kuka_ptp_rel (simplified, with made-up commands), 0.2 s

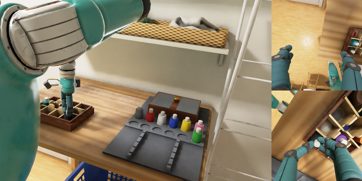R joints 112 40 -112 116 86 -52 57, 370 -54 69, 2 2 -100, 76 65 3, 7, tips 0 -14 145, 12 10 146, -12 10 146. L joints 118 86 -110 111 -75 71 -48, 441 327 209, 0 0 -100, 0 -100 0, 126, tips 0 75 145, 12 -74 147, -12 -74 147. Torso joints 459. Base. Camera -318 -494 498, 90 22 -38, 27 -96 8

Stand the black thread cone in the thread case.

R: GRIP(0.5)
R: SET_thumb({thumb_x 0.0, thumb_y -7.2, thumb_z 2.6})
R: SET_index({index_x 0.0, index_y 4.5, index_z 2.0})
R: SET_middle({middle_x 0.0, middle_y 3.3, middle_z 2.0})
